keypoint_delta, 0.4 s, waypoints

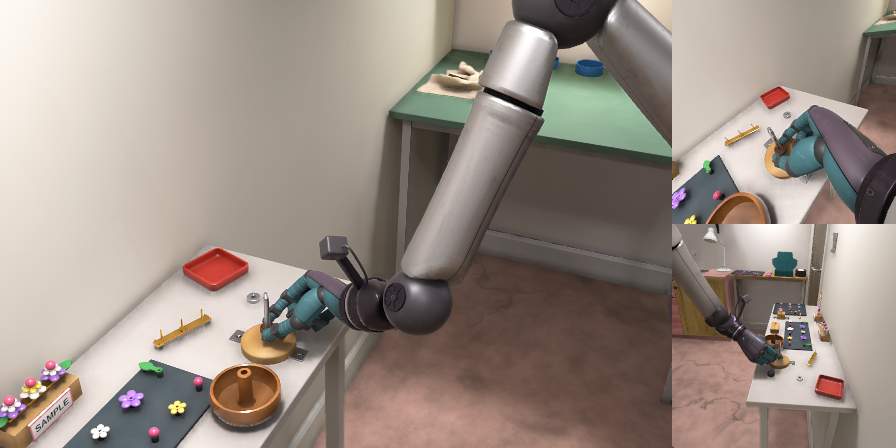R -86 604 760, -78 62 -3, -4 0 100, 7, tips 15 30 124, 16 60 126, 7 44 72, -10 40 64, -22 39 58. Camera 640, 0 51 86, 100 0 0

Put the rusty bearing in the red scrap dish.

R499449500502502507502502493t501511497i502487496m500500496r500500496l501500496
